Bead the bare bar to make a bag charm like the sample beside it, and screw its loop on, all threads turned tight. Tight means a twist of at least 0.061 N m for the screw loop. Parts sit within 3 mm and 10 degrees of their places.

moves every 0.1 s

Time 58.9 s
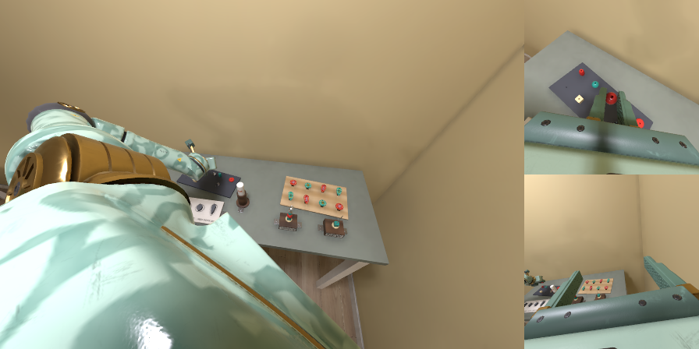C550 R609561243507507599600499493110e566600146 L441641386486568572598500519019e402552325 E545550

L553479500500511499500
L554482499500511499500
L555486498500512500500
L557490496500512499500
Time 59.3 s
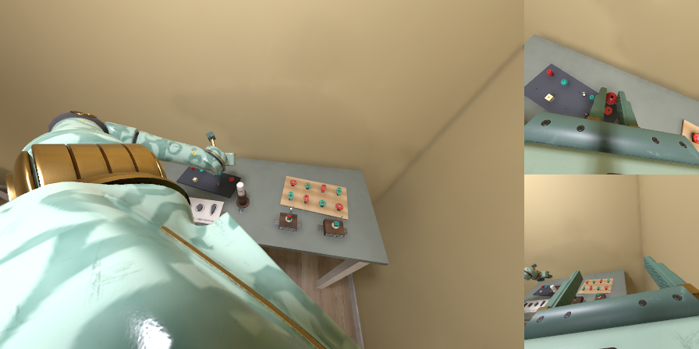C550 R609561243507507599600499493110e566600146 L467633385499568573600501500019e406565326 E545550

L558494495500512499500
L559496492500513499500
L558498489500513499500
L556500485500513499500
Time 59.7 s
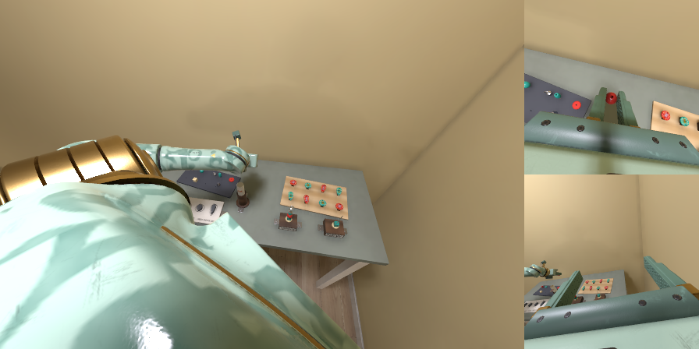C550 R609561243507507599600499493110e566600146 L489631382511568572599500484019e414578325 E545550

L555500482500513499500
L553500478500512499500
L552500475500512499500
L551500472500512500500
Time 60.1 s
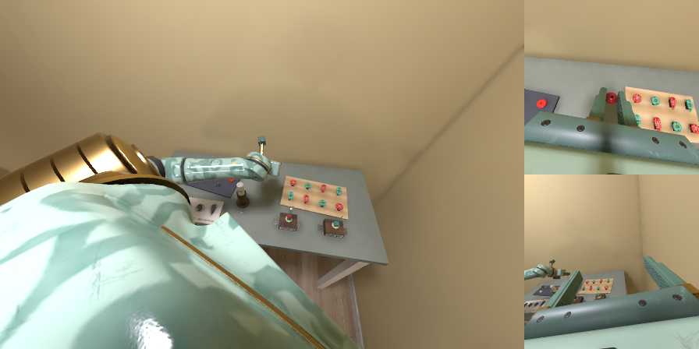C550 R609561243507507599600499493110e566600146 L512631373525568569594500467019e427590324 E545550

L549499470500513500500
L547499467500513499500e529520493
L546500466500512499500e530519491
L545500464500512499500
